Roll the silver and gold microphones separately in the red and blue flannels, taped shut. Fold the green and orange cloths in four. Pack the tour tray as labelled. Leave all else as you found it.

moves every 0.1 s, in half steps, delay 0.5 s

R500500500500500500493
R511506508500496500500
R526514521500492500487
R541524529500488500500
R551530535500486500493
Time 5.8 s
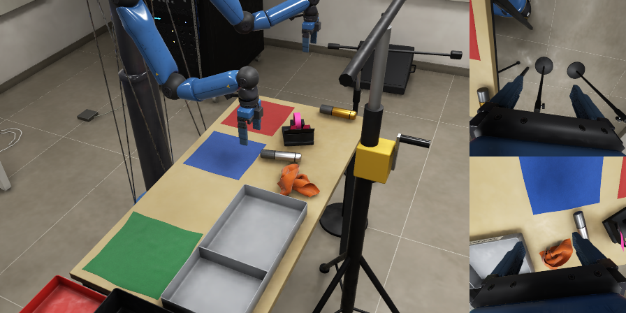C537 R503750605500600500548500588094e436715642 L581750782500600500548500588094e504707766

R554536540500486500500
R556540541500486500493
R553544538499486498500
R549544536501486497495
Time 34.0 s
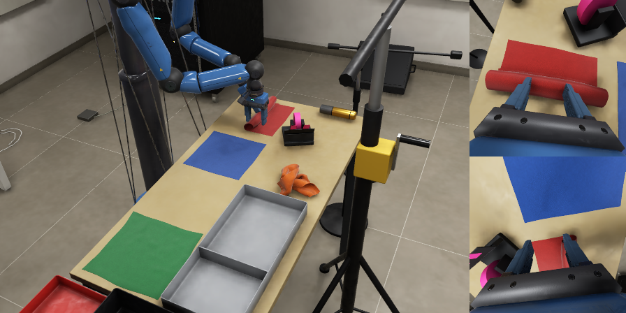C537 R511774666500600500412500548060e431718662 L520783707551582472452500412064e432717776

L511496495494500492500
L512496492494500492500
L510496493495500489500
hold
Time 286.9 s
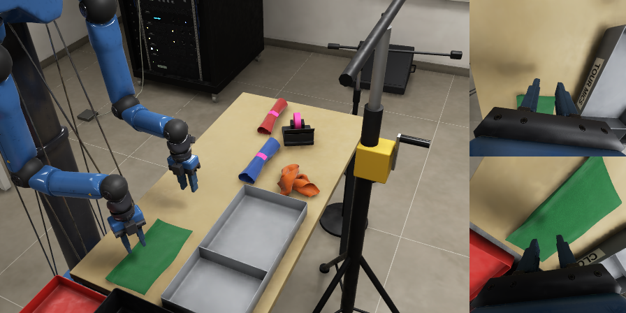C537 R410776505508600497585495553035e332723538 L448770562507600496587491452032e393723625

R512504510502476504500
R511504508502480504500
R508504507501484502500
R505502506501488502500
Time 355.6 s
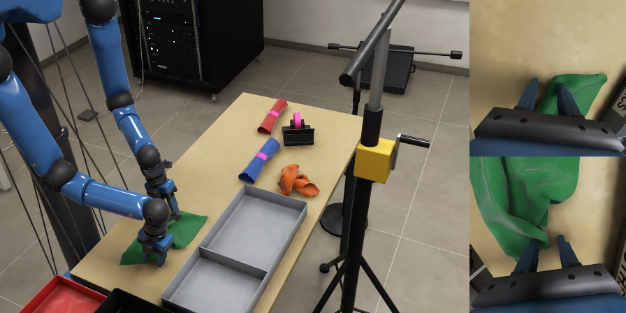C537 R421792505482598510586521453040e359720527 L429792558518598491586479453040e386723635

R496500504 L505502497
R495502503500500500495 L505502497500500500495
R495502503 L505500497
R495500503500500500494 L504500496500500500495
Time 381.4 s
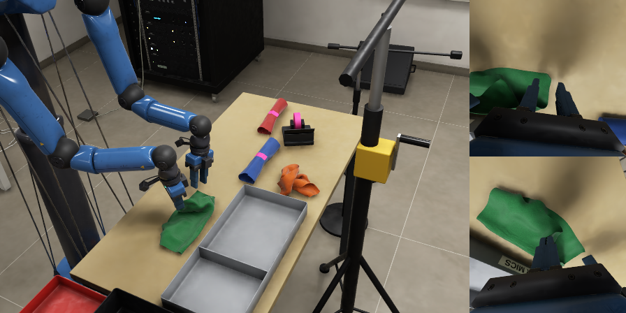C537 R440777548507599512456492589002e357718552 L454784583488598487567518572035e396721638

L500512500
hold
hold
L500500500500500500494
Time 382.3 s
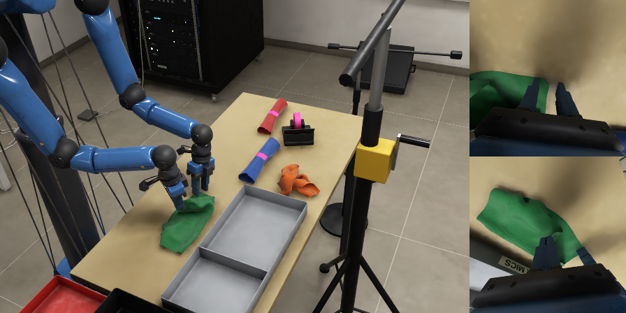C537 R440777548507599512456492589002e357718552 L454792583488598487567518572035e398720637

L499500498500500500495
L496500497
L496500496499500498495
L496500496
L496500497500500500495
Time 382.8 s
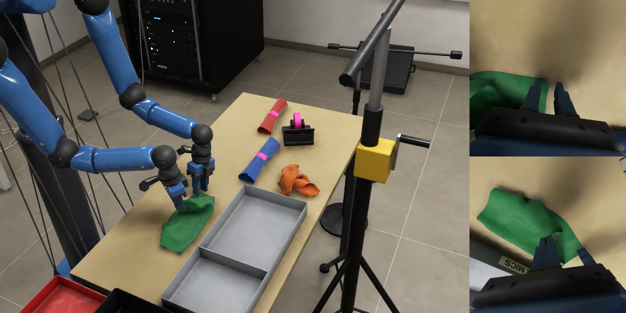C537 R440777548507599512456492589002e357718552 L454792583488598487567518572029e398720637

L496500497
L496500496500500500486
L496500496
L494502496
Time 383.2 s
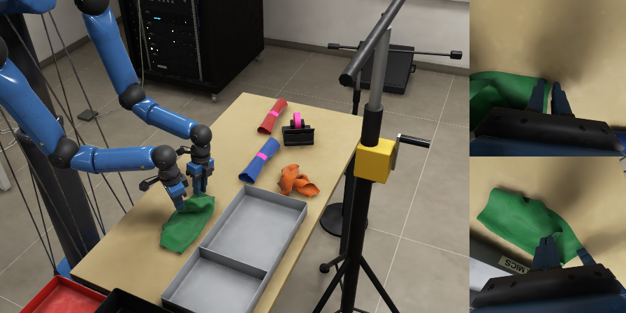C537 R440777548507599512456492589002e357718552 L453793582488598487567517572019e397720637

L494506496
L496506496
L496506496
hold
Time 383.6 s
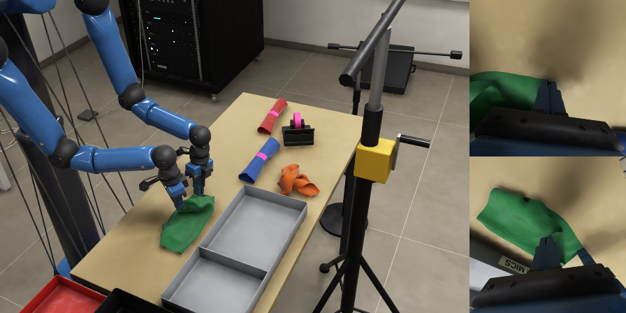C537 R440777548507599512456492589002e357718552 L453793582488598487567517572005e397720637

hold
hold
hold
R499498498500498500500 L498498501501502497500
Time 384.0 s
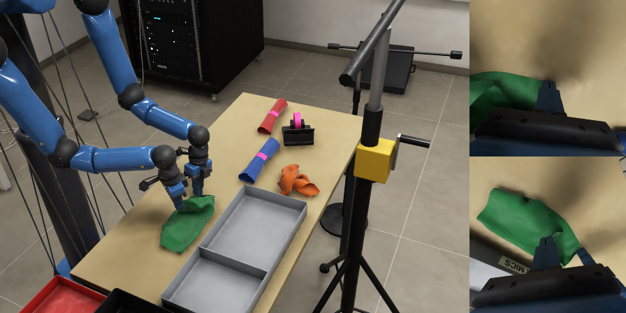C537 R440777548507599512456492589002e357718552 L452792581489598487567517572002e397720636

R499496498500496500500 L499490503500506496500
R498494496499494498500 L501482502499508494500
R498492496499492498500 L504474503501510493500
R496492496499490498500 L502472504501514493500
R496490493497490499500 L502474504501516493500
R495488489497488499500 L504476503502518495500
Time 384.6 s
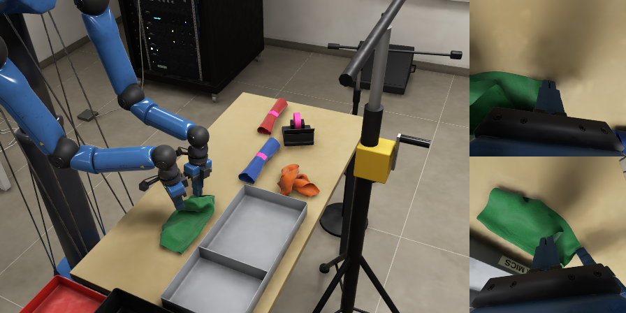C537 R440777548507599512455492589002e357718552 L452792580489599487568517571002e396720637

R494486487497488499500 L507474501502522495500
R494484487496488500500 L507472501502526495500
R495482485496486500500 L507472501502528495500
R494482483496486500500 L507472501502528495500
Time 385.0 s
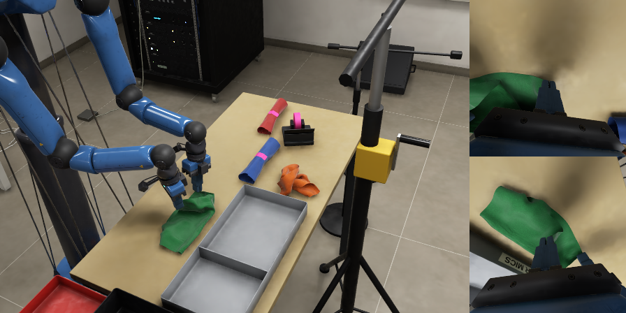C537 R439775547507599512450493586002e356718552 L452787581493599488574513566002e394721638

R494480483495486498500 L507472501504528494500
R491480482495486498500 L507470501504530494500
R493480481495486498500 L509470500503530496500
R494480483494488501500 L509470500503528496500
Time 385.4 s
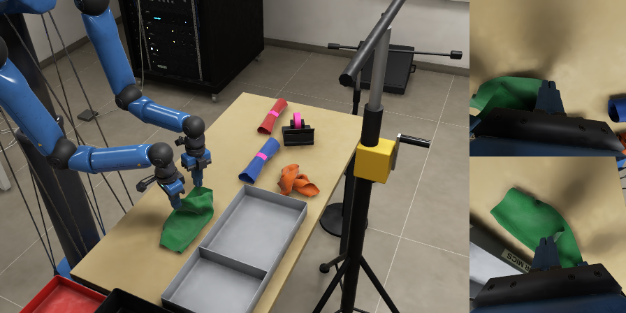C537 R438772545507599510442495582002e355718552 L453781581496599490585509552002e394721638

R495480485494488501500 L508470498502526495500
R496478484495488498500 L508468498502526495500
R496476484495488498500 L512466496502526495500
R498474483495490498500 L511464495501528493500
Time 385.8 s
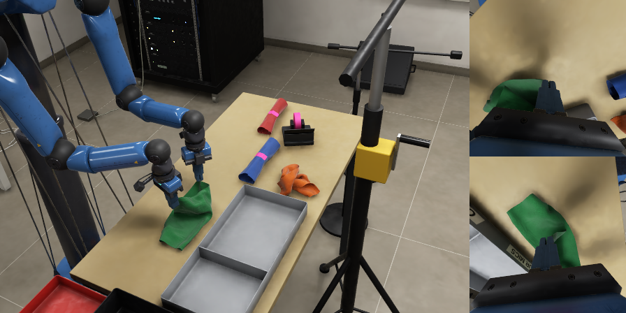C537 R437768541507600507434499575002e355718551 L455775582499600493595504532002e394721637

R499472480495490498500 L513462494501530493500
R501472479495488498500 L513462496504530494500
R503470479493488499500 L515462495503528492500
R504470480492490497500 L514464493501528493500
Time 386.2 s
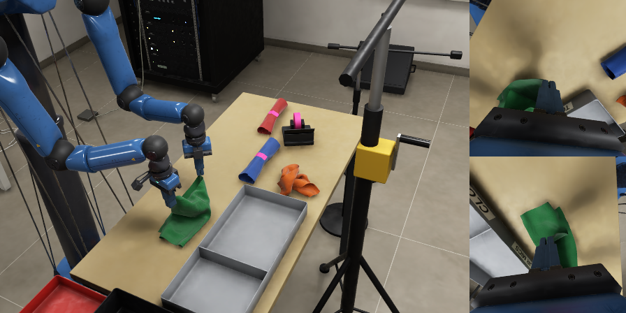C537 R435764537507600503427502568002e354719551 L457768581501600494599500512002e396720636

R504472482494492496500 L514464493502528495500
R503476483495492498500 L513466494502524495500
R501476484495492498500 L511472495502522495500
R501482488497494499500 L509478496502518495500
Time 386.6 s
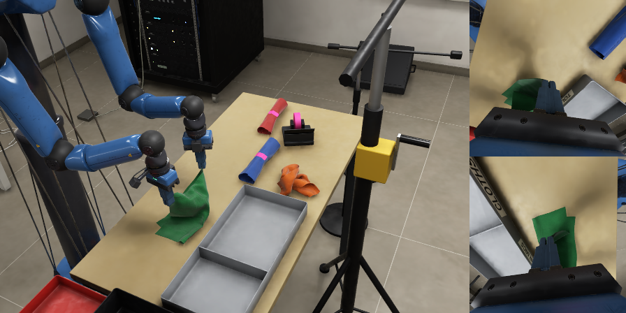C537 R435758533508600500421506562002e355718550 L460760580505600495599495489002e398719634

R503486492497496499500 L507482496501512497500
R502492495 L504490498499506498500
hold
hold
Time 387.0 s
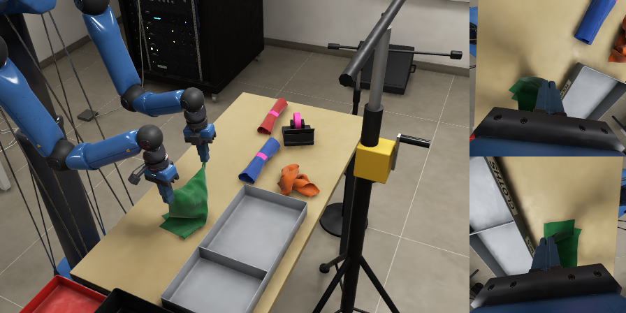C537 R436752529510599496418510556002e356718549 L463753579508600495595491471002e400718631

hold
hold
hold
hold
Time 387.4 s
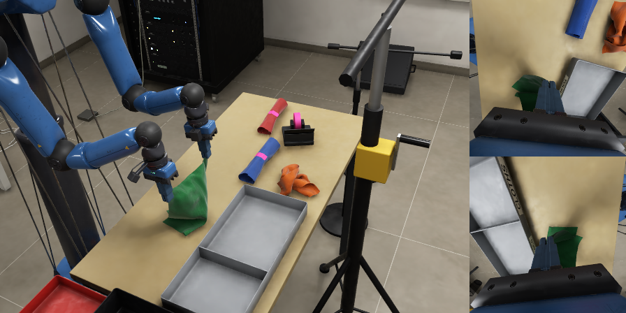C537 R436748526511599494416512553002e357717549 L465748578511599494591488460002e402718630

hold
hold
hold
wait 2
R504482496499498498500 L507484496499504498500
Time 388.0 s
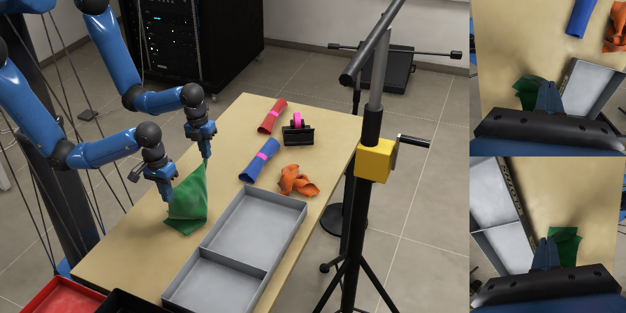C537 R436748526511599494416512553002e357717549 L465748578511599494591488460002e402718630

R511466490497496495500 L515466495497508495500
R517454485495494494500 L520454495498508492500
R519448484494494492500 L523448493497508490500
R519446484494496492500 L525444492497508490500
R519448484496498491500 L523446493496506491500
R520448486496498491500 L525448492496504491500
R521448485494498492500 L525450492496502491500
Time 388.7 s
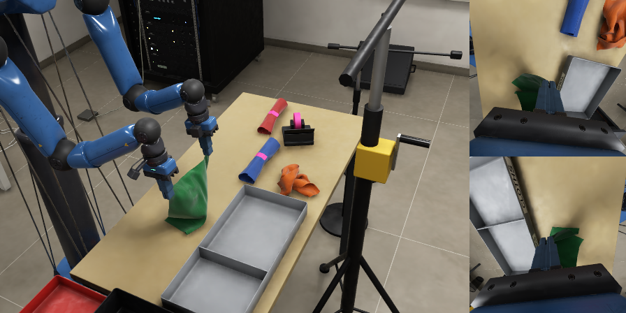C537 R438744525513599493415515551002e359717548 L467743577513599492589485457002e403717630

R521450485493500490500 L524452490496500491500
R520454486496500491500 L524454490495500489500
R516462487496500493500 L519462493496500491500
R512472489496500493500 L514472493497500495500
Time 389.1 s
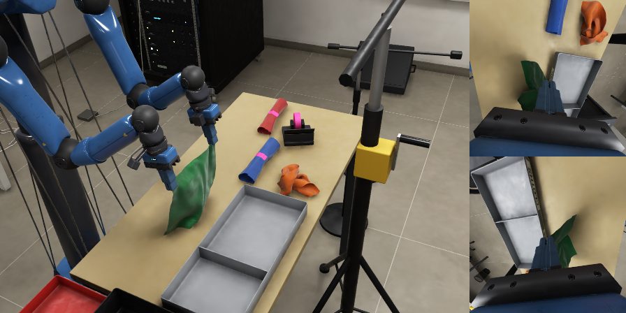C537 R442732521520597489415523548002e363715546 L472731575520597489585477453002e407715626

R506484495 L507484496498500496500
hold
hold
hold
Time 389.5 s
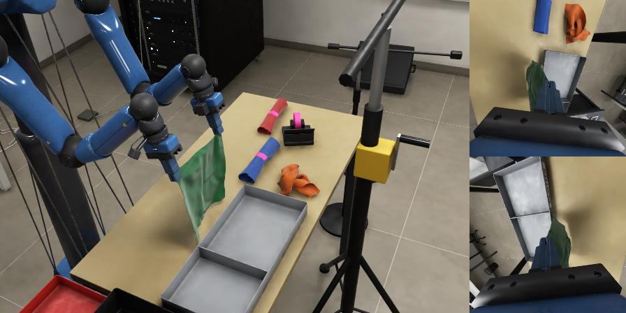C537 R447721518526595485417530546002e368712544 L478721573527595485583469454002e411712623

R500500500 L500500500
hold
hold
hold
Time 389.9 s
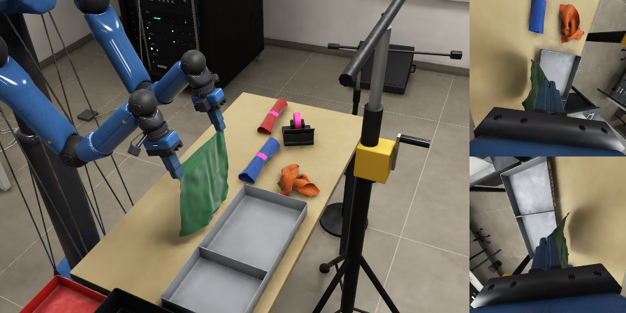C537 R448718517529594484417533546002e370711544 L479718573529595484583467454002e413711622

hold
hold
hold
hold
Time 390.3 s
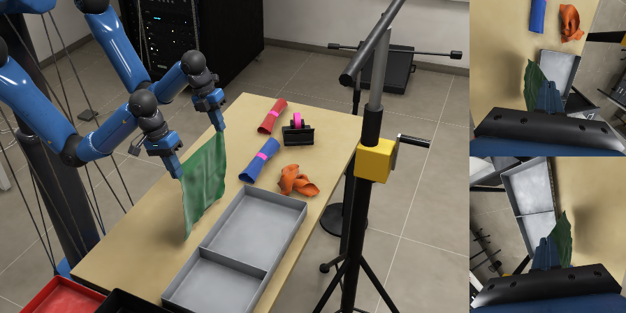C537 R448718517529594484417533546002e370711544 L479718573529595484583467454002e413711622

hold
hold
hold
hold
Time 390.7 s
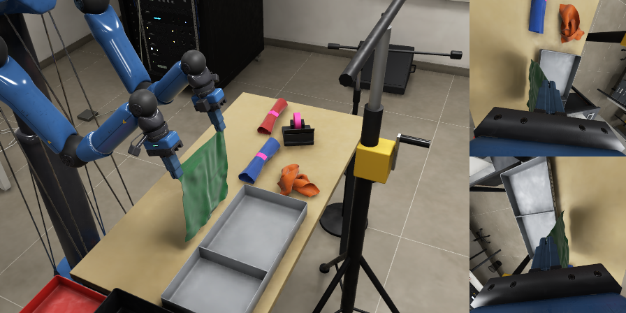C537 R448718517529594484417533546002e370711544 L479718573529595484583467454002e413711622

hold
hold
hold
hold
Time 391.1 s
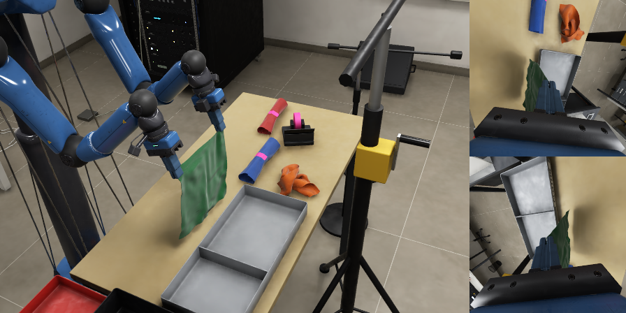C537 R448718517529595484417533546002e370711544 L479718573529595484583467454002e413711622

hold
hold
hold
hold
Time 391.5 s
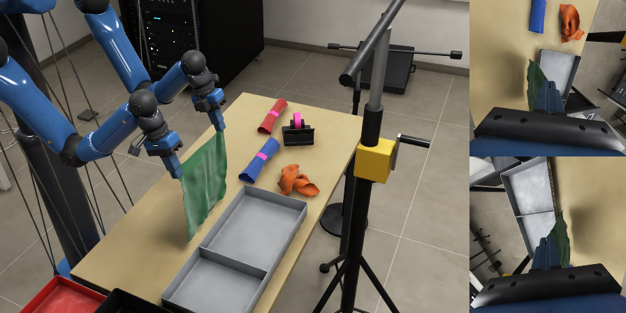C537 R448718517529594484417533546002e370711544 L479718573529595484583467454002e413711622

hold
hold
hold
hold
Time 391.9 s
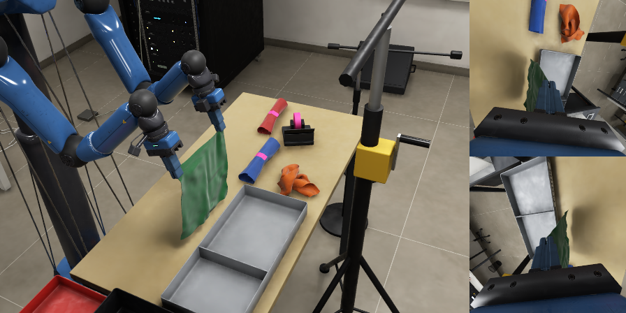C537 R448718517529595484417533546002e370711544 L479718573529595484583467454002e413711622

hold
hold
hold
hold
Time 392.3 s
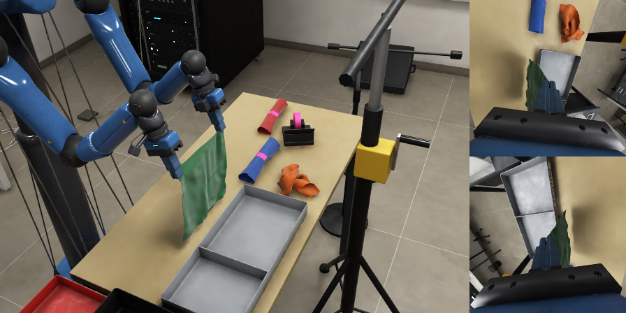C537 R448718517529594484417533546002e370711544 L479718573529595484583467454002e413711622

hold
hold
hold
hold
